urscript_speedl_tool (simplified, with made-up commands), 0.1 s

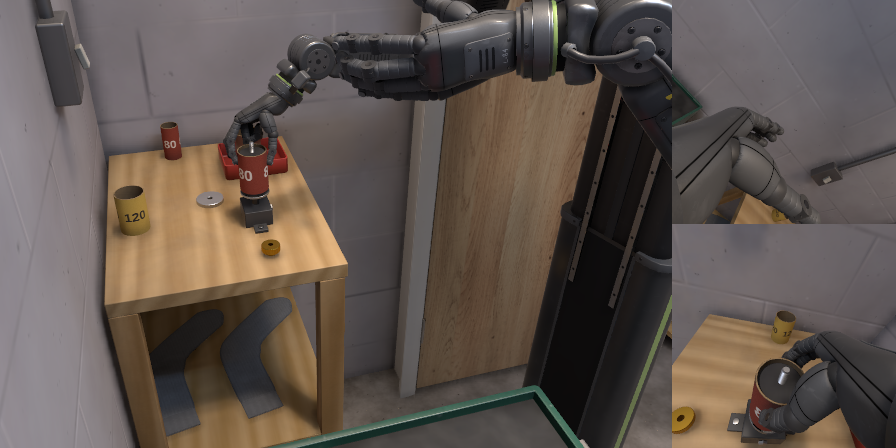R -143 493 978, -2 90 -43, -100 1 7, 44, tips 12 10 105, 20 67 105, 5 67 105, -9 36 47, -18 35 43. L 43 149 560, -67 -2 74, 72 -28 64, 81, tips 13 10 103, 18 -89 104, 3 -89 105, -11 -90 102, -24 -88 86. Base. Camera 1474, 0 54 84, 100 0 0

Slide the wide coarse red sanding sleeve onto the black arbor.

right: speedl(in_tool([0.000, 0.000, 0.000, 0.00, 0.00, 0.00]), a=5)
right: rq_move(161)
right: set_thumb([0.000, 0.000, 0.000])
right: set_index([0.000, 0.000, 0.000])
right: set_middle([0.000, 0.000, 0.000])
right: set_ring([0.000, 0.000, 0.000])
right: set_little([0.000, 0.000, 0.000])
left: speedl(in_tool([0.000, 0.000, 0.000, 0.00, 0.00, 0.00]), a=5)
left: rq_move(0)
left: set_thumb([0.000, 0.000, 0.000])
left: set_index([0.000, 0.000, 0.000])
left: set_middle([0.000, 0.000, 0.000])
left: set_ring([0.000, 0.000, 0.000])
left: set_little([0.000, 0.000, 0.000])
set_base([0.000, 0.000, 0.00])
